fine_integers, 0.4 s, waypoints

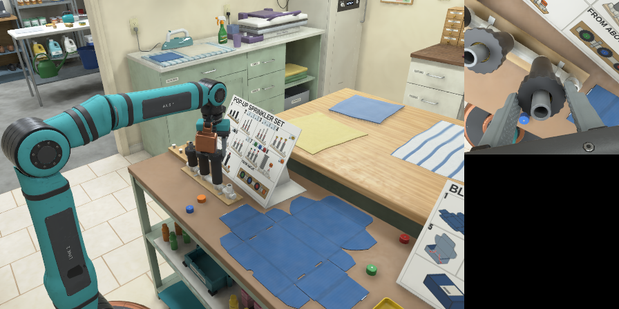R 614 -140 164, 0 0 -100, 39 -92 0, 53. Base. Camera -327 -784 793, 74 45 -49, 50 -87 -4
61444,-14037,16355,-30755,-6298,-1,5283,0,0,0

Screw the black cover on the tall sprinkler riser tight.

61421,-14062,16381,-30789,-6123,9,6283,-1,-33,1
